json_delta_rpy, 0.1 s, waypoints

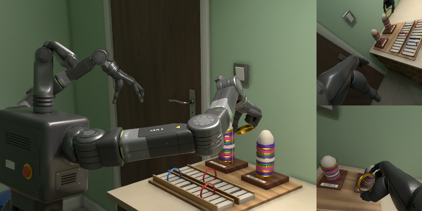R 650 -372 238, 20 28 -94, 89 -46 5, 42, tips 15 8 125, 15 85 125, 7 45 63, -10 43 56, -22 41 51. L 565 154 295, 0 0 -100, -73 68 0, 96, tips 15 12 123, 21 -106 124, 4 -106 125, -13 -107 122, -28 -104 102. Base. Camera -743 -1186 691, 73 65 -22, 66 -75 -3

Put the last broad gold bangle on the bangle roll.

{"right": {"position": {"x": 55.1, "y": -39.0, "z": 7.8}, "rotation": {"roll": 16.0, "pitch": -6.2, "yaw": -4.8}, "grip": 0.28, "thumb": {"thumb_x": 0.5, "thumb_y": 12.8, "thumb_z": -1.1}, "index": {"index_x": 0.8, "index_y": -11.7, "index_z": -0.7}, "middle": {"middle_x": 0.0, "middle_y": 0.0, "middle_z": -0.1}, "ring": {"ring_x": -0.2, "ring_y": 0.3, "ring_z": -0.3}, "little": {"little_x": 0.4, "little_y": 0.0, "little_z": 0.0}}, "left": {"rotation": {"roll": 0.3, "pitch": 0.4, "yaw": 0.6}}, "base": {"forward": 0.4, "left": -0.3, "turn_left": 0.0}}
